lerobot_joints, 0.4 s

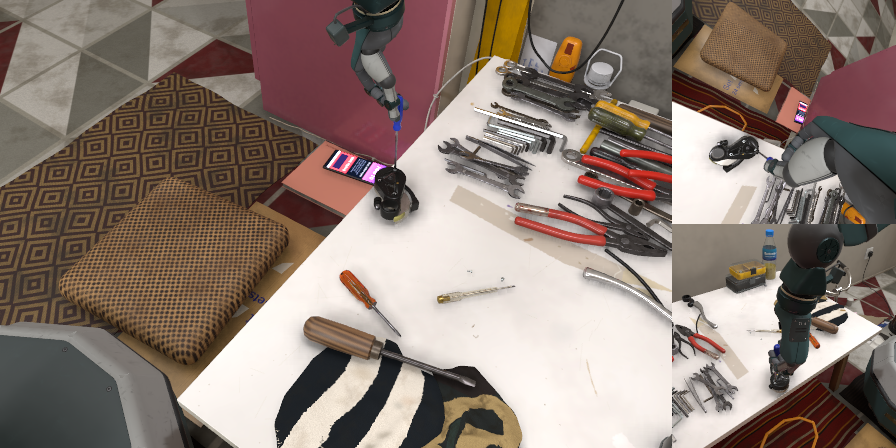R joints 18 56 64 46 -91, 681 -238 544, -1 -63 -78, 37 72 -59, 0, tips 28 42 123, 18 60 107, 4 48 120. Torso joints 286. Camera 80 -556 1086, 53 37 -76, 58 -82 0
{"j1.pos": 18.0, "j2.pos": 56.5, "j3.pos": 64.5, "j4.pos": 46.3, "j5.pos": -90.5, "grip.pos": 0, "thumb_x.pos": 28.1, "thumb_y.pos": 41.8, "thumb_z.pos": 123.4, "index_x.pos": 18.2, "index_y.pos": 59.5, "index_z.pos": 107.3, "middle_x.pos": 4.2, "middle_y.pos": 47.5, "middle_z.pos": 120.0, "t1.pos": 286.5}

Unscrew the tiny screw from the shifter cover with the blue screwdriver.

{"j1.pos": 17.1, "j2.pos": 56.2, "j3.pos": 65.6, "j4.pos": 47.9, "j5.pos": -108.4, "grip.pos": 0, "thumb_x.pos": 20.6, "thumb_y.pos": 44.9, "thumb_z.pos": 122.7, "index_x.pos": 17.9, "index_y.pos": 59.2, "index_z.pos": 106.9, "middle_x.pos": 4.4, "middle_y.pos": 46.5, "middle_z.pos": 119.6, "t1.pos": 286.3}
